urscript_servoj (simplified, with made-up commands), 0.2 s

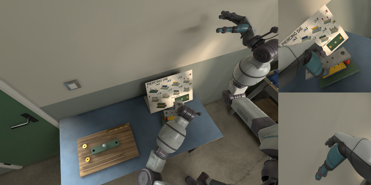R joints 65 39 16 128 23 -91 100, 623 -470 740, 93 36 0, 36 -93 5, 119, tips 21 -14 152, 30 130 154, 6 130 155. L joints 66 12 -65 111 32 -87 39, 568 -216 142, -1 1 -100, -78 63 1, 44, tips 21 -26 153, 33 -89 155, 10 -90 155. Torso joints 529. Base. Camera 418 318 1156, 41 -37 -83, -71 -71 -3
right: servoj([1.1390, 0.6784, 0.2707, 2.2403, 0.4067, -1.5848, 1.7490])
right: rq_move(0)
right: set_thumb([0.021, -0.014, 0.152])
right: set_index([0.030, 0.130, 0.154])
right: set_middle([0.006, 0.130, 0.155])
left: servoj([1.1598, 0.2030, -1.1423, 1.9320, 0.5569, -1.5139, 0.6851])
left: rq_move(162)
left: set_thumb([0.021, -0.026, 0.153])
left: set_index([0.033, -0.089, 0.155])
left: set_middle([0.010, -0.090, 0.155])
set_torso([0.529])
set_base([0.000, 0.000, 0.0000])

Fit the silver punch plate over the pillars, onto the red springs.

right: servoj([1.1377, 0.6784, 0.2712, 2.2422, 0.4068, -1.5859, 1.7493])
left: servoj([1.1552, 0.2043, -1.1443, 1.9309, 0.5520, -1.5089, 0.6847])
left: rq_move(193)
left: set_thumb([0.025, -0.062, 0.142])
left: set_index([0.032, -0.071, 0.151])
left: set_middle([0.008, -0.071, 0.148])
